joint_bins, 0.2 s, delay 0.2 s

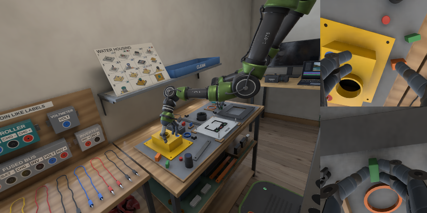R joints -5 22 46 -39 -78 -71, 562 -240 39, 0 3 -100, 3 100 3, 9, tips 0 -13 145, 12 14 146, -12 14 146. L joints 22 10 80 -39 -82 -99, 483 459 131, 0 0 -100, -17 98 0, 68, tips 0 43 145, 12 -42 147, -12 -42 147. Torso joints 815. Base. Camera -70 932 586, 74 -58 -35, -66 -74 -16

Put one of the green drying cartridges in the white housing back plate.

128 123 142 130 123 120 0 128 128 128 128 128 128 128 128 128 128 128 128 128 128 128 137 128 128 128 128 128 128 128 128 128 128 128 128 128
